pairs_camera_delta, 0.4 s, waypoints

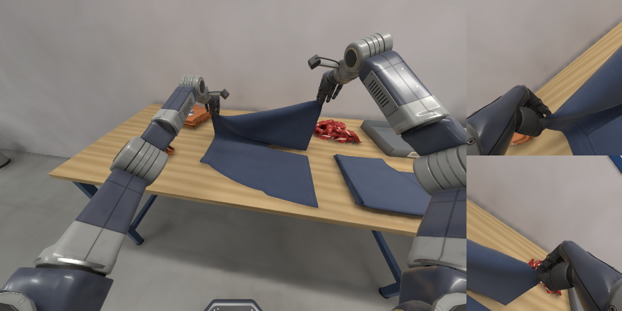R 336 -216 597, 6 57 82, 23 -80 55, 0, tips 16 38 125, 22 52 126, 4 50 126, -12 47 122, -27 49 110. L -81 -202 746, 6 57 82, -24 81 -54, 0, tips 13 -36 125, 21 -51 126, 1 -51 125, -12 -47 122, -28 -49 110. Base. Head 0 40. Camera 1302, 0 -76 -65

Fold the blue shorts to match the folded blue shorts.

R: position x=+0 y=+0 z=-1 thumb thumb_x=+5 thumb_y=+41 thumb_z=-24 index index_x=-3 index_y=-27 index_z=-14 middle middle_x=+1 middle_y=-13 middle_z=-8 ring ring_x=+0 ring_y=+0 ring_z=+0 little little_x=+0 little_y=+0 little_z=+0 | L: position x=-1 y=+0 z=+0 rotation rx=+0.0 ry=+0.0 rz=+0.0 thumb thumb_x=+9 thumb_y=-43 thumb_z=-24 index index_x=-3 index_y=+25 index_z=-13 middle middle_x=+4 middle_y=+12 middle_z=-6 ring ring_x=+0 ring_y=-1 ring_z=+0 little little_x=+0 little_y=+0 little_z=+0 | head pan=-0.1 tilt=+0.1
